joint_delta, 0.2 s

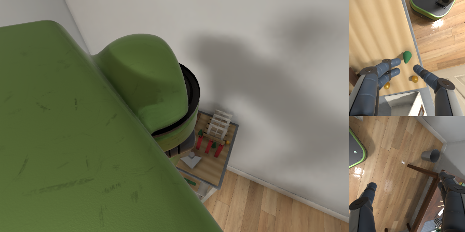R joints 21 -21 111 0 -105 0, 339 -316 111, 40 -15 -90, 85 -31 43, 126, tips 0 -75 146, 12 74 147, -12 74 147. L joints 91 1 91 -35 -102 -77, 22 591 116, 7 2 -100, -95 -31 -7, 26, tips 0 22 145, 12 -21 147, -12 -21 146. Torso joints 842. Base. Head 68 55. Camera 58 68 998, 22 54 -82, 93 -38 0

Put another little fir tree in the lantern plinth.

Ri500500500m500500500 L500501483502513510501t500501500i500500500m500500500 B500500500
